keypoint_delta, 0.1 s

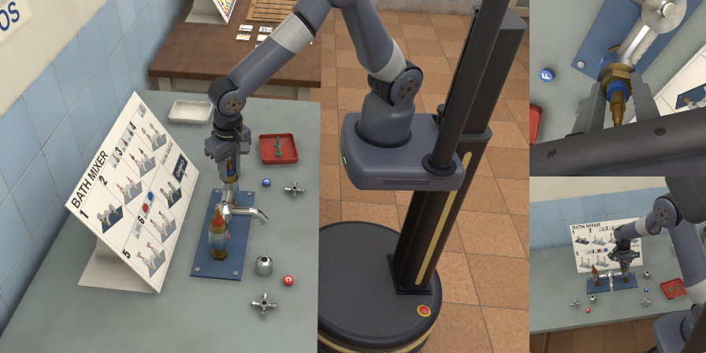R -73 784 901, -1 100 0, -71 0 -71, 29. Base. Camera 1732, 1 66 75, 100 -2 0

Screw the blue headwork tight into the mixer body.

R499501501486499470517499528 B500500500
